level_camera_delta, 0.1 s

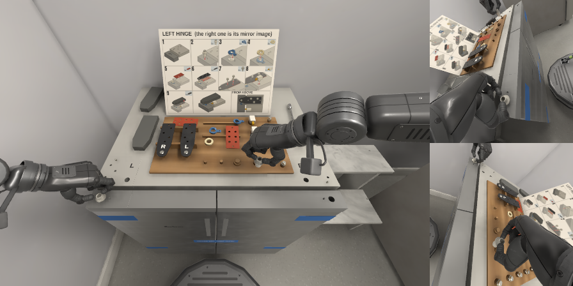R 122 395 275, 3 100 6, -88 0 48, 4, tips 18 33 106, 18 59 108, 6 45 62, -10 42 56, -22 42 51. L -319 461 204, 3 100 1, -86 3 -51, 9, tips 17 -30 106, 18 -62 108, 6 -45 63, -10 -43 56, -22 -42 51. Base. Head 0 43. Camera 465, 0 76 65, 100 0 0

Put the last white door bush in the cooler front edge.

R553500481502501498496t500505498i501493497m500499500r500500500l501499501 L512470509500501500513t499508500i499491500m500501506r500503505l501502506 B500500500
